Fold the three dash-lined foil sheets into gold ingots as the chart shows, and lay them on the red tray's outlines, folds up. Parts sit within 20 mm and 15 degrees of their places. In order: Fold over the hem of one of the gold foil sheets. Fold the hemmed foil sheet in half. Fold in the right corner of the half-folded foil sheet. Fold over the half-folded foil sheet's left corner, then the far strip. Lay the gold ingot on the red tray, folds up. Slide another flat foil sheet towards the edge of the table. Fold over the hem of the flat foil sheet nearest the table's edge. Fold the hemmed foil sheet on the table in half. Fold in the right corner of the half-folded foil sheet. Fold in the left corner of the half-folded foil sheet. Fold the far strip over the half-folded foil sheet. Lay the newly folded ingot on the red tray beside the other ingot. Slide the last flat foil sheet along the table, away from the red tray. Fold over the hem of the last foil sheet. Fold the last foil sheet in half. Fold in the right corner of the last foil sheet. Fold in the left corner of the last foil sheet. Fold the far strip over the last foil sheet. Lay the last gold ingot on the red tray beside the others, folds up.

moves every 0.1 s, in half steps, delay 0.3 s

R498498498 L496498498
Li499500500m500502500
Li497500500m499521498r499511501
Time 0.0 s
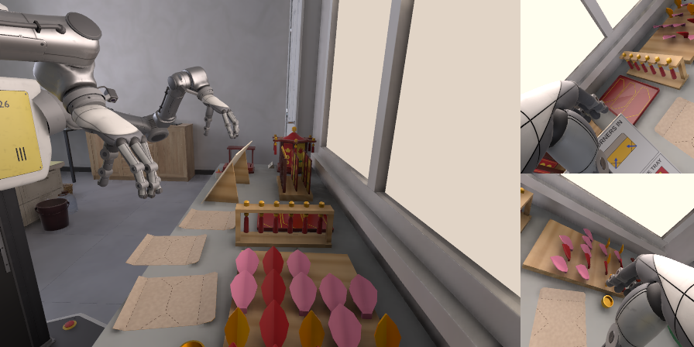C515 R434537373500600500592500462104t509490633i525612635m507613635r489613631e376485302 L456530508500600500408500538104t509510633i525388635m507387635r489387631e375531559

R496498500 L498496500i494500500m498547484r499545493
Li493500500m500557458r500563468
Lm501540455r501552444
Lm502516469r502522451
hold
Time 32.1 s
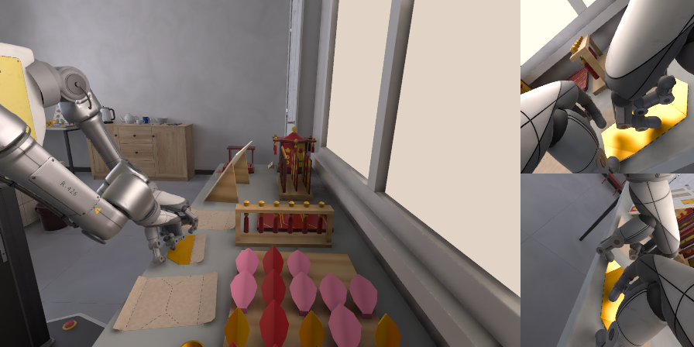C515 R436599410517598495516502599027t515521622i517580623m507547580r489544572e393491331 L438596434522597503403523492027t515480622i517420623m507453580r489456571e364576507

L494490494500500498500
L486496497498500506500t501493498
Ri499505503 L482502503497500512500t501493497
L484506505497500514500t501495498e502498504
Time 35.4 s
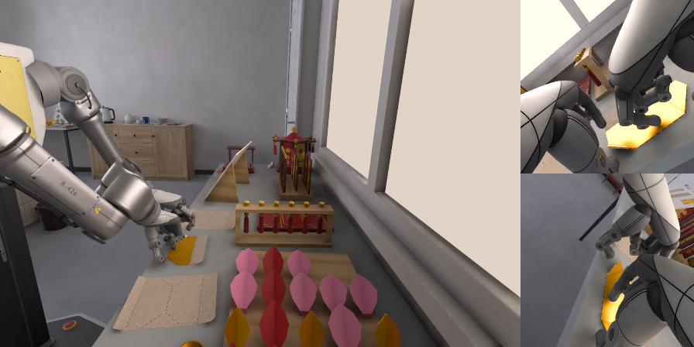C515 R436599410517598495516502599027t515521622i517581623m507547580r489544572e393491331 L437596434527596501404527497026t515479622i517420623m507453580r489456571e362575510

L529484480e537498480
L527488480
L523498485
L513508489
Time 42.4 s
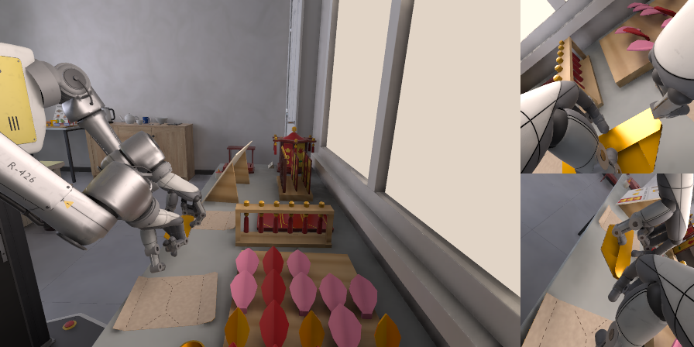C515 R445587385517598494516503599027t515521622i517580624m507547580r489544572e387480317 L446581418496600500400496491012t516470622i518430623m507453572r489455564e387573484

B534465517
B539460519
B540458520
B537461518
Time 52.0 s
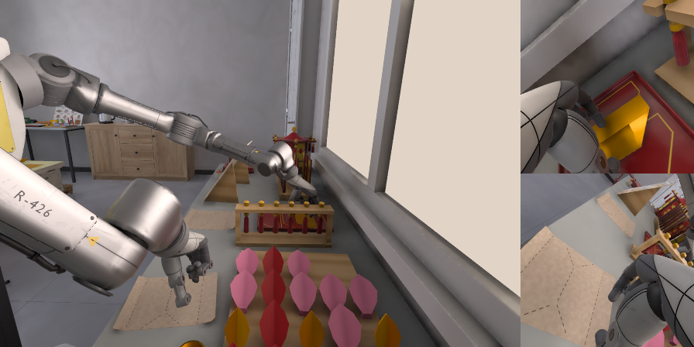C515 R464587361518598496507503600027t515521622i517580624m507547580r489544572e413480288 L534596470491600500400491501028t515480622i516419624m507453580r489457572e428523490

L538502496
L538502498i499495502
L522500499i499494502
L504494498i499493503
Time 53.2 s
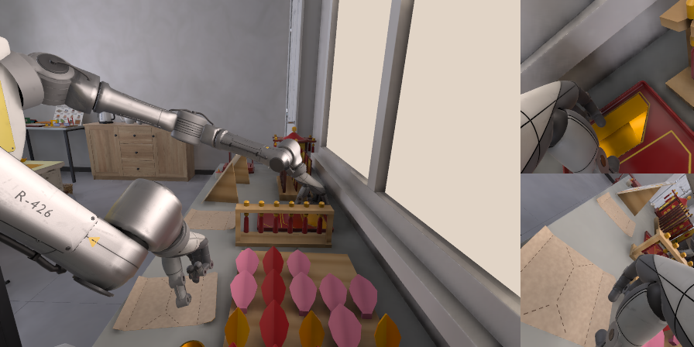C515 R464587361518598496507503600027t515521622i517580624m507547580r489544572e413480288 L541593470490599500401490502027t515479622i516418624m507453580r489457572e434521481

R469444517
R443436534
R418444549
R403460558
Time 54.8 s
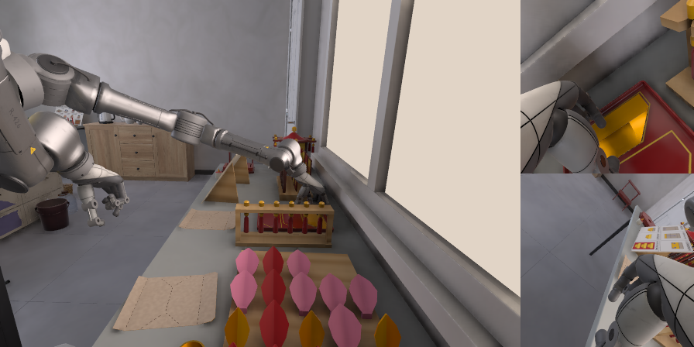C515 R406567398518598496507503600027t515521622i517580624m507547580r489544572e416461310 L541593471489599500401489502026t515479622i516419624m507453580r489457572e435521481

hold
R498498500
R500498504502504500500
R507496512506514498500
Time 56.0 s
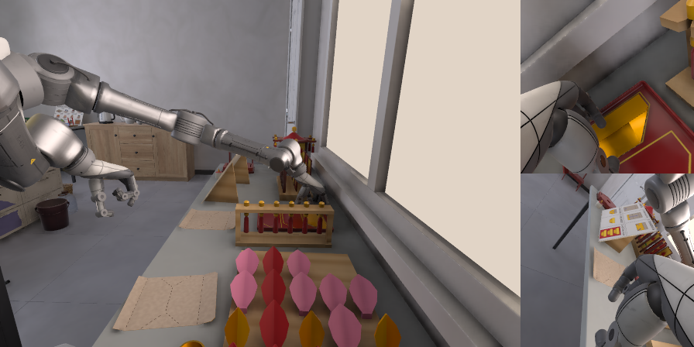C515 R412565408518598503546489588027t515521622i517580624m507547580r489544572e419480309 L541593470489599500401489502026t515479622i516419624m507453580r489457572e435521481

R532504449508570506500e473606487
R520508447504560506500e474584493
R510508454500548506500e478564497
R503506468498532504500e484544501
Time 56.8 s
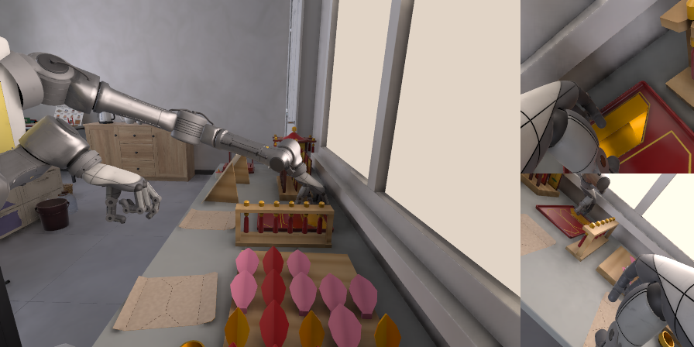C515 R425566394511599502598488514027t515521622i517580624m507547580r489544572e411519302 L541593470489599500401489502026t515479622i516419624m507453580r489457572e435521481

R497516472 L490466492500508500500
R496538444 L483432483500514500500
R495554418e465516416 L477402477502518502500
R494562406e458512404 L473388473502522502500
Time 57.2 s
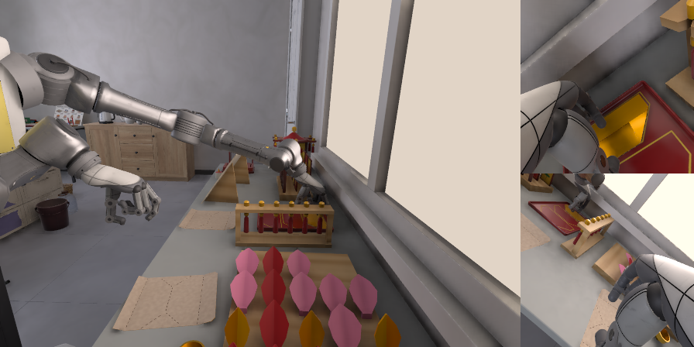C515 R425566393512599501598488512027t515521622i517580624m507547580r489544572e410521300 L541593470489599500401489502026t515479622i516419624m507453580r489457572e434520482

R496570400e448512402 L469382471500524502500
R496570404e444512410 L465386467500524504500
R497556424500502500500e453508430 L452406452500526504500
R496540448e468504455 L435434435500526504500
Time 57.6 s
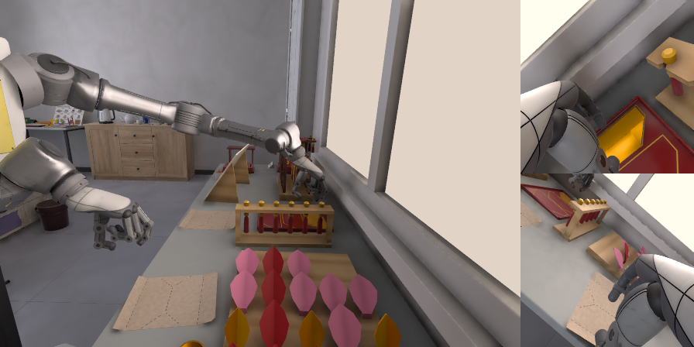C515 R425579375512599501598488512027t515521622i517580624m507547580r489544572e401524281 L537573466489599503402489516026t515479622i516419624m507453580r489457572e431510492

R497520474 L421470423500524504500e483482525
L415498416500524504500e487494517
L416514414500524504500
L414520412500524504500
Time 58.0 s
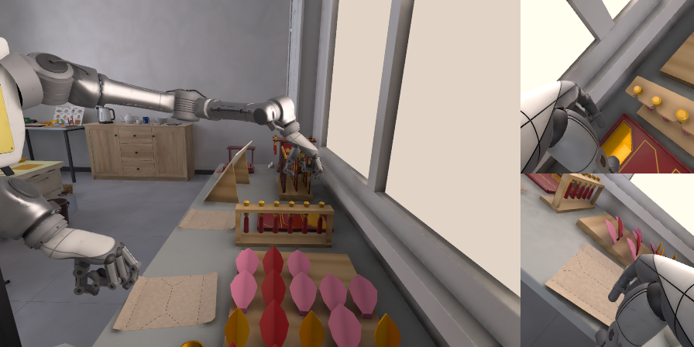C515 R425589362512599501599488512027t515521622i517580624m507547580r489544572e394525271 L528557456489599506406488532026t515479622i516419624m507453580r489457572e428504498

R498498498 L414522412500524504500
L414522410500526504500
L414524412500526504500
L414522412500524502500
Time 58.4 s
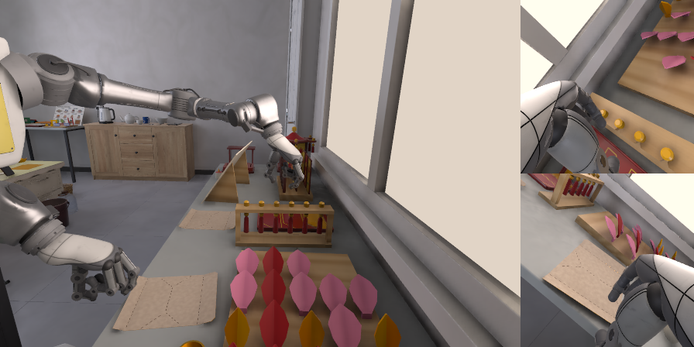C515 R425590361512599501599488511027t515521622i517580624m507547580r489544572e393525270 L508559437489599509414485549026t515479622i516419624m507453580r489457572e424505502

L412524412502524504500
L414524412502524504500
L416522412500524502500
L416522412500524502500e519528465
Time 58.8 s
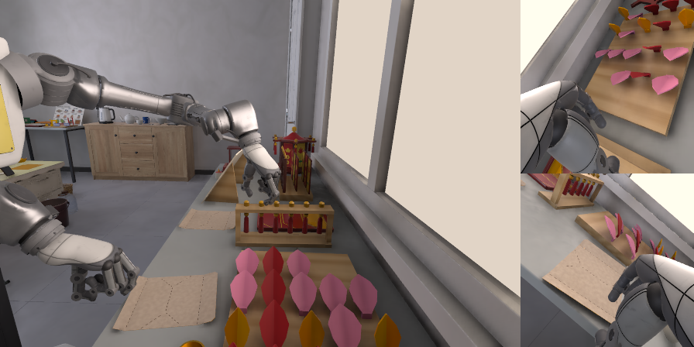C515 R425590361512599501599488511027t515521622i517580624m507547580r489544572e393525270 L491564419489599512424484563026t515479622i516419624m507453580r489457572e425510500

L416522414500524504500e522532457
L415524416502524504500
L419534417500524502500
L423546421500524502500
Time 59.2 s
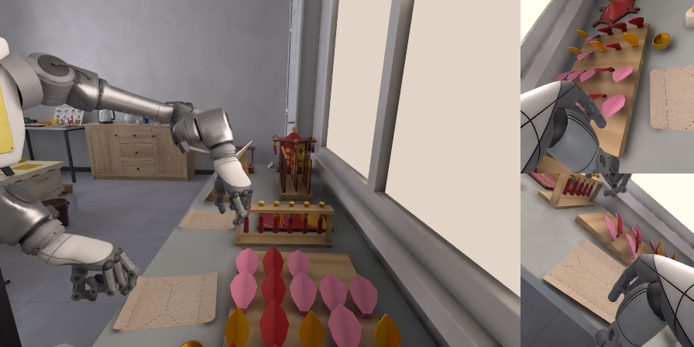C515 R425590361512599501599488511027t515521622i517580624m507547580r489544572e393525270 L473570400490598515437482576026t515479622i516419624m507453580r489457572e428517493

L437570437500524502500
L454588454502524502500
L469580473500520502500
L481558485500514502500
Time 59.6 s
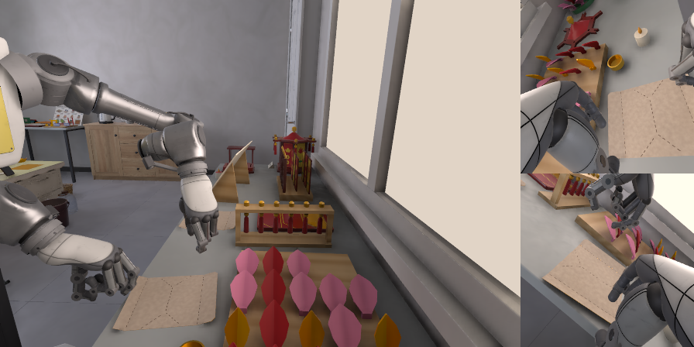C515 R425590361512599501599488511027t515521622i517580624m507547580r489544572e393525270 L457578383491598518452480586026t515479622i516419624m507453580r489457572e430528482

L490530494
hold
hold
hold
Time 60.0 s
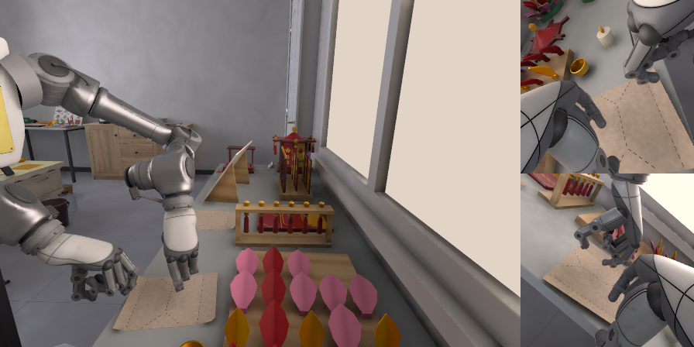C515 R425590361512599501599488511027t515521622i517580624m507547580r489544572e393525270 L451594378492598520464479591026t515479622i516419624m507453580r489457572e429535478

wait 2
L500498500
hold
L500498500
hold
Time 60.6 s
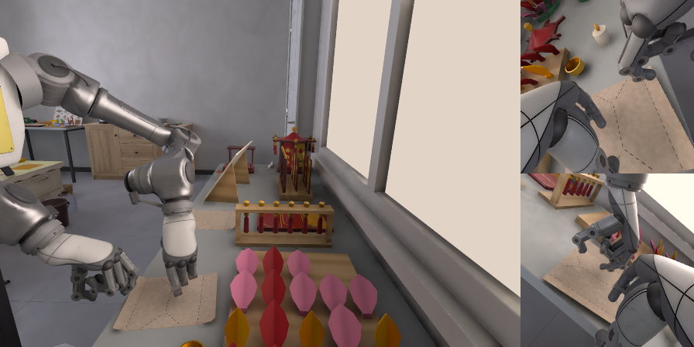C515 R425590361512599501599488511027t515521622i517580624m507547580r489544572e393525270 L451594378492598519464479591026t515479622i516419624m507453580r489457572e429536478

hold
L498512500
L498524500
L496522500
L496512502
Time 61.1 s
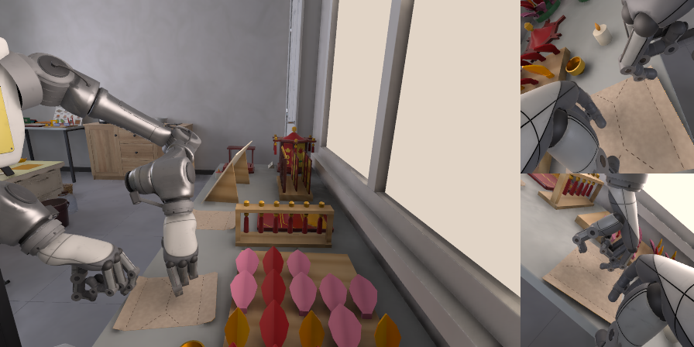C515 R425590361512599501599488511027t515521622i517580624m507547580r489544572e393525270 L452594378492598519464479591026t515479622i516419624m507453580r489457572e429535478

L488506505
L478506511
L467504517
R498502506 L463504520
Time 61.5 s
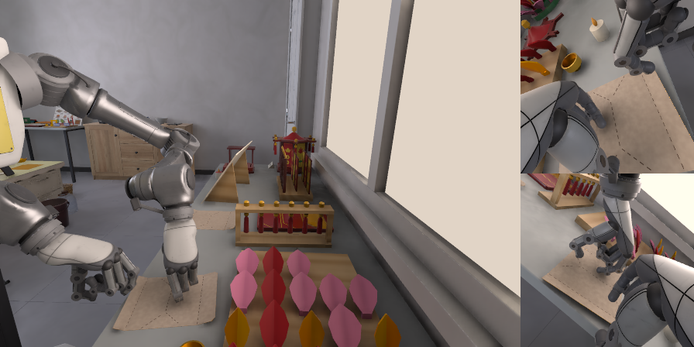C515 R425590361512599501599488511027t515521622i517580624m507547580r489544572e393525270 L451598378492598519463480591026t515479622i517420623m507453580r489457572e427538478

R499522528 L467504517i500499501
R500540548 L475504513
R498532538
L494500504
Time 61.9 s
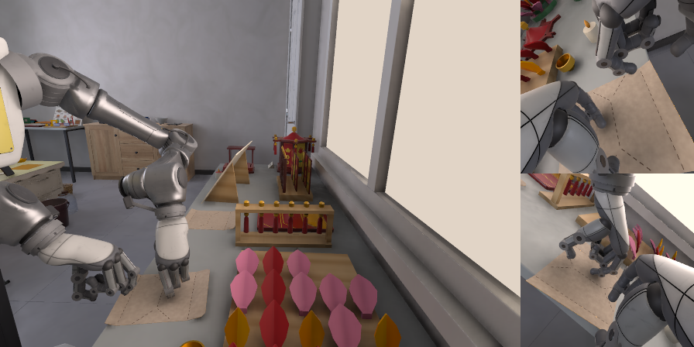C515 R425592363512599501599488511027t515521622i517580624m507547580r489544572e394527273 L445598381493598519463480591026t515479622i517420623m507453580r489457572e424539482

R498500500 L498490502498504504500
L504480504494508508500
L522482507485514513500
L540490510477518517500
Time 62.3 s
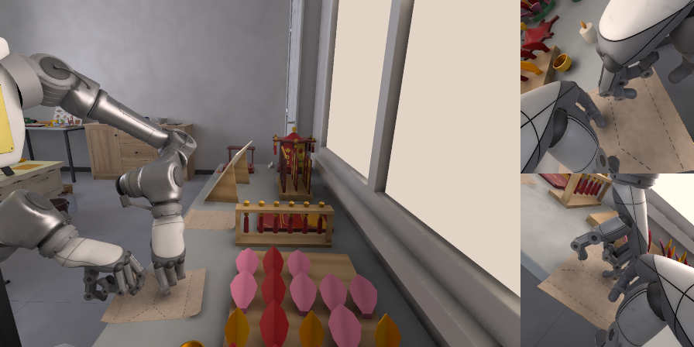C515 R425596368512599501599488511027t515521622i517580624m507547580r489544572e394532277 L444597382492598518465480591026t515479622i517419624m507453580r489457572e424538483

L548498512473520521500
L548502512473520521500
L540502508477516517500
L528500503484512511500
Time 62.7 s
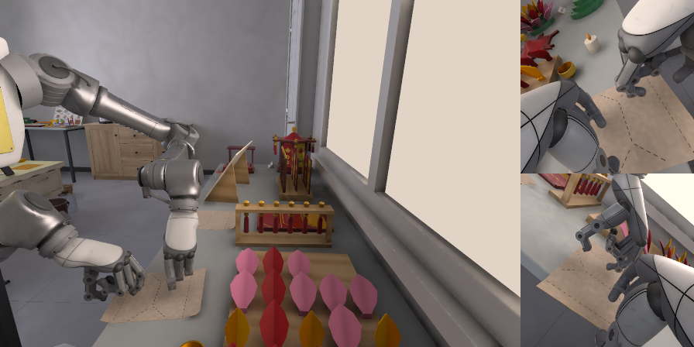C515 R425596368512599501599488511027t515521622i517580624m507547580r489544572e394532277 L450596384481598506478490597026t515479622i517419624m507453580r489457572e426530487

L512498503e510492492
hold
L498496500500500500500
L496498498
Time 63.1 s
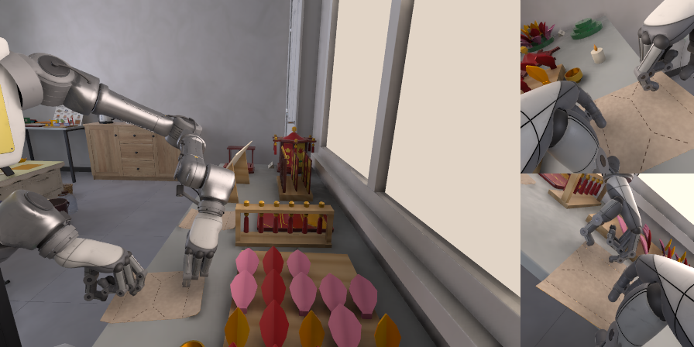C515 R425596368512599501599488511027t515521622i517580624m507547580r489544572e394532277 L456596385473596496488501599026t515479622i517419624m507453580r489457572e428527487

hold
hold
hold
hold
hold
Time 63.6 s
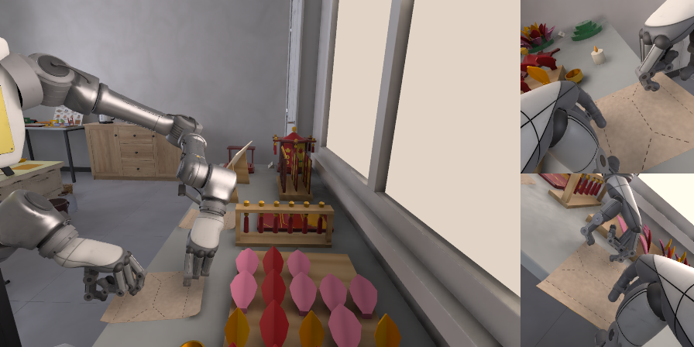C515 R425596368512599501599488511027t515521622i517580624m507547580r489544572e394532277 L456596385473596496488501599026t515479622i517419624m507453580r489457572e429526487

hold
R500502500 L496512498
R500506500 L494522496500502500500
R500508500 L494520496
R502506498500502500500e502498502 L496510498
R510504500e506494504
R516500501e506492502
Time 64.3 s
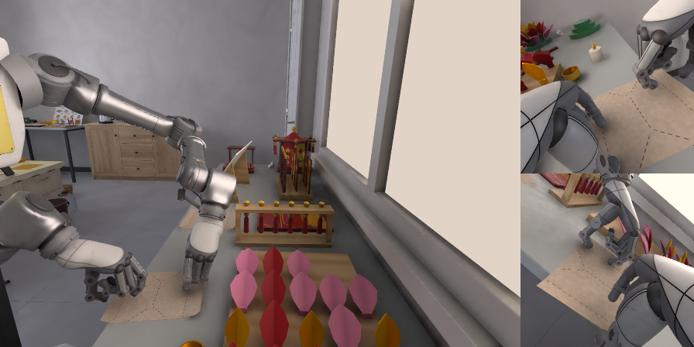C515 R425597368512599501599488511027t515521622i517580624m507547580r489544572e394533278 L456599384472596496489501599026t515479622i517419624m507453580r489457572e429528485

R514488501500500496500e506492500 Li500501500
R508474500500500492500e504490496
R508470500502500490500e504490496
R512470501502500490500
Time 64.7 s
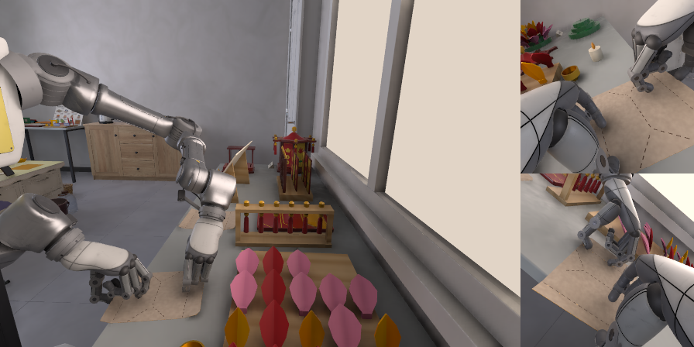C515 R428598368512599501599488511028t515520622i517580624m507547580r489544572e395532278 L456599384473596496489501599026t515479622i517419623m507453580r489457572e429528485

R516472501500500490500
R520476501500500492500
R522492503500500500500t500501500 Lt500500501
R522512501500500508500
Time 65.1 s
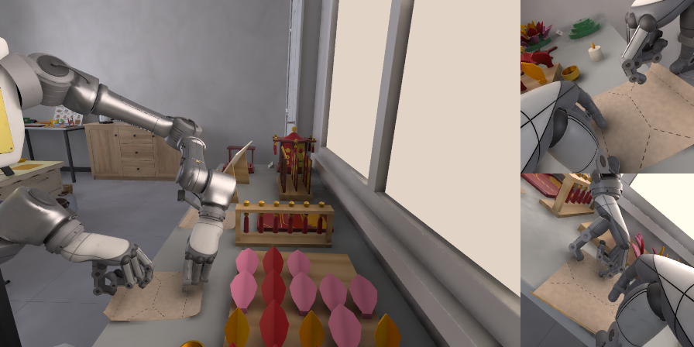C515 R430592368519598502598481510028t515520622i517580624m507547580r489544572e396530278 L456599384473596496489501599027t515479622i517420623m507453580r489457572e429528485

R516526501499500512500t500501500
R510532500499500512500e506496506 Lt500499502
R506532500500500508500
R504528500
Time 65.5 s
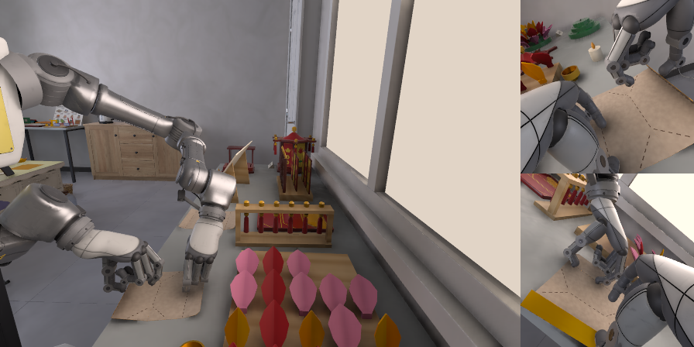C515 R435593369516599502598484510027t515521622i517580624m507547580r489544572e397528279 L456599384473596496489501599027t515479622i517420623m507453580r489457572e429528485

R500516498
R496502498500500500500t500499500
R484492497500500504500 Lt500501501
R474484497500500506500 Li500499500
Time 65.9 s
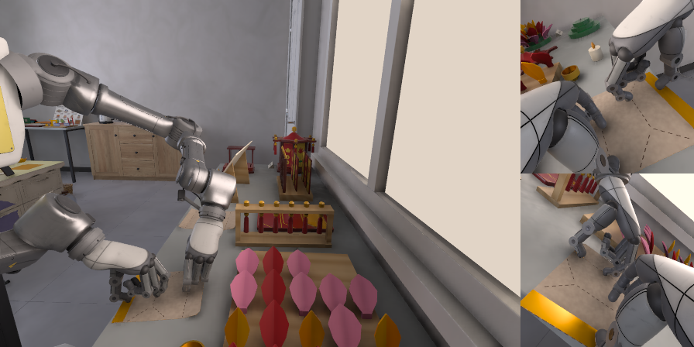C515 R437598369512599501599488511026t515522622i517580624m507547580r489544572e397529280 L456599384473596496489501599025t515478622i517420623m507453580r489457572e429527485

R470490497500500506500
R472502497498500506500
R482504497 Lt500501502
hold
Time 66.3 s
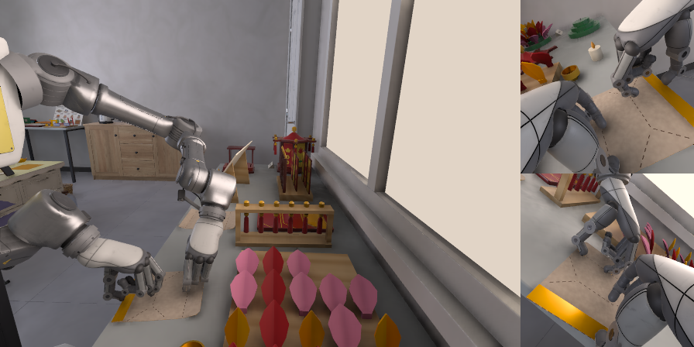C515 R433597369509600501599491510027t515521622i517580624m507547580r489544572e397529279 L456599384473596496489501599026t515478622i517420623m507453580r489457572e429527485

hold
R502508498500500502500e504494500
R506514498500500504500
R512510501
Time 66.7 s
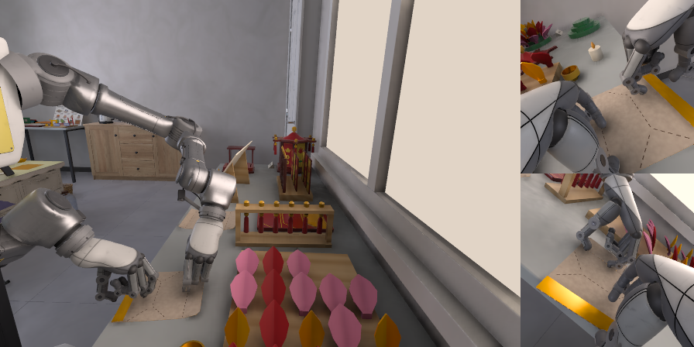C515 R430597368507600500599493511027t515521622i517580624m507547580r489544572e397530279 L456599384473596496489501599026t515478622i517419623m507453580r489457572e429527485

R516500503
R512492501502500496500
R506486498502500490500t500501500i500501500 Lt500502501
R502478498503500486500
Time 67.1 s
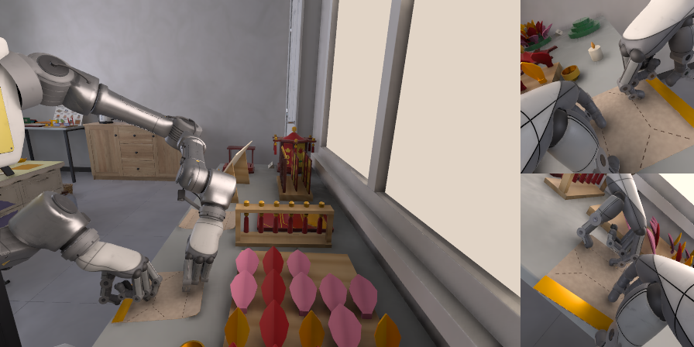C515 R432599369505600500599495511027t515520622i517579623m507547580r489544572e398529280 L456599384473596496489500599026t515478622i517419623m507453580r489457572e429527485

R500472500501500484500t500503500
R502470500501500484500e502496498
R506470500503500484500t501504499e502492498
R508472500503500484500
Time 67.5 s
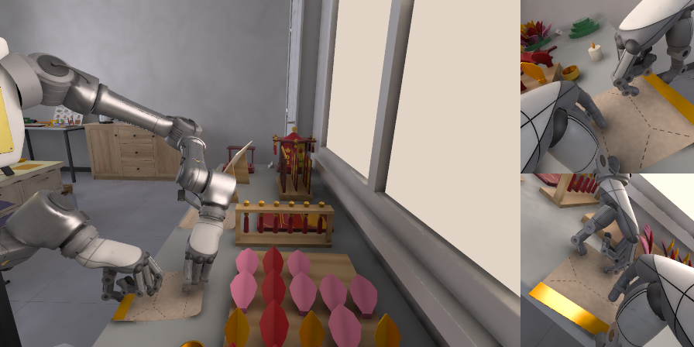C515 R434596369512599501599487511029t514519622i517580623m507547580r489544572e397529279 L456599384473596496489500599026t515479622i517419623m507453580r489457572e429527485

R506474500501500486500
R492488500500500492500t501504500
R476500497 Lt500501502
R478502495t500500501 Li500501500
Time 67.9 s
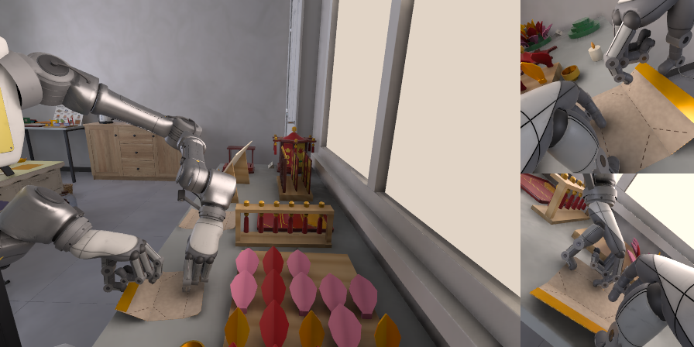C515 R436589369525597502596475510027t515521622i517580623m507547580r489544572e397528278 L456599384473596496489501599027t515479622i517419623m507453580r489457572e429527485

Rt500498500
R498500500
hold
Rt500499500 Li500499500
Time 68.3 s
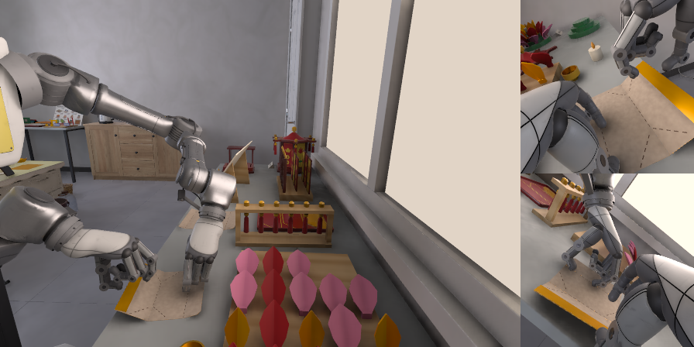C515 R433589368526597503596474510025t515523622i517580623m507547580r489544572e396530278 L456599384473596496489501599026t515479622i517420623m507453580r489457572e429527485

hold
R498510492500500502500
R499530478500498508500e493494482
R509536468499498512500e495484476
R529524469499498512500e501476480
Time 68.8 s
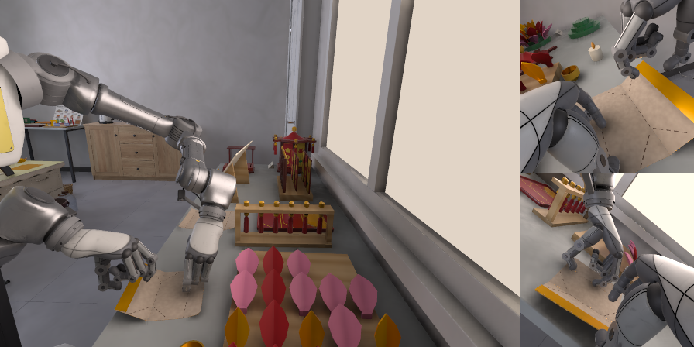C515 R433590369525597503596474510027t515521622i517580623m507547580r489544572e395530278 L456599384473596496489500599026t515479622i517419623m507453580r489457572e429527485

R541498478e509468486 Lt500502501
R544470490500500504500
R550458498500500500500
R556462504500500496500
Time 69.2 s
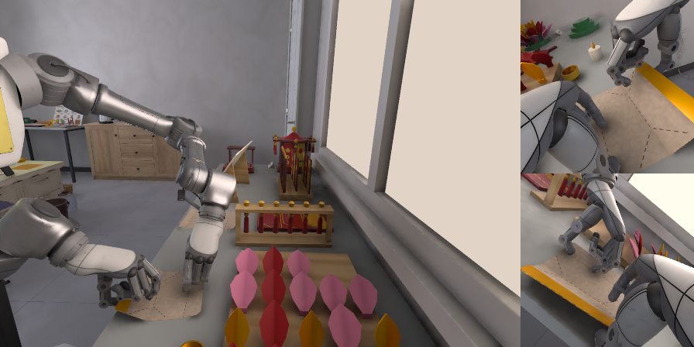C515 R438595363518598502598482512027t515521622i517580623m507547580r489544572e395526273 L456599384473596497489500599026t515479622i517419623m507453580r489457572e429527485

R560476507500500494500
R556494506e515488517 Li500501500
R548508504500500494500e511496516
R534516503500500494500
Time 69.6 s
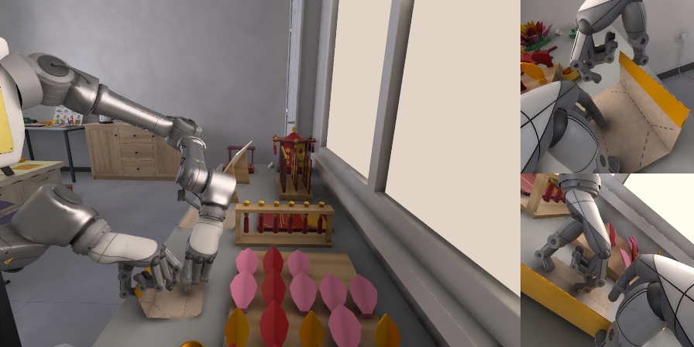C515 R448588363519598502598481512027t515521622i517580623m507547580r489544572e398521274 L456599384473596496489501599027t515479622i517419623m507453580r489457572e429528485

R522516503
R516512501
R508508500502500496500 L502500502
R502504500 L512492505500498500500
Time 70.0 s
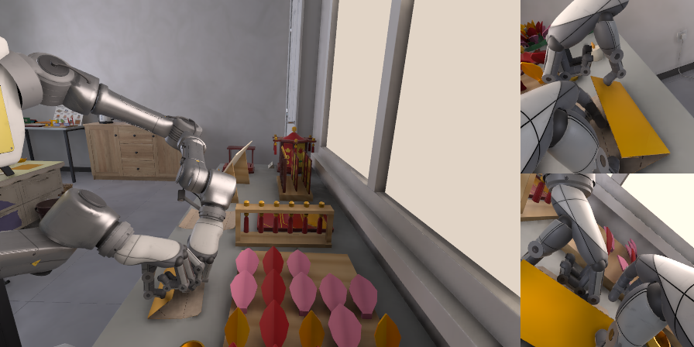C515 R458591364522598502597478512027t515521622i517580623m507547580r489544572e401520278 L456599384473596496489501599026t515479622i517420623m507453580r489457572e429527485

R502504500500500494500 L516478505502498496500
R504510500500500494500 L506466502502500490500
R504518500 L486468499503500484500t500499499
R504524500500500498500 L462480496503500478500
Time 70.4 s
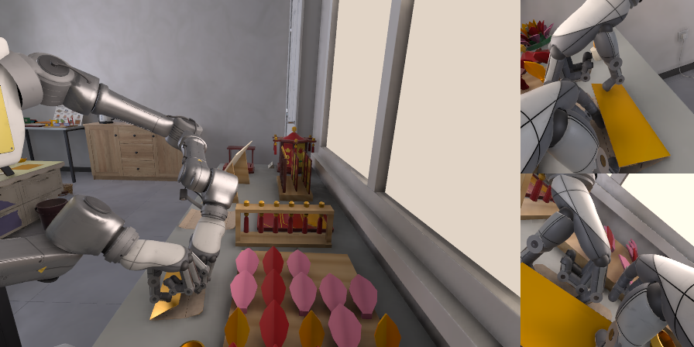C515 R460592364524597503596476512027t515521622i517580623m507547580r489544572e400522278 L458597385473596497488500599027t515480623i517420623m507453580r489457572e429526485

R502520498 L446498494503500474500
R498510498 L438518491503500472500
Re502498502 L448528492501500476500
L466528495501500486500
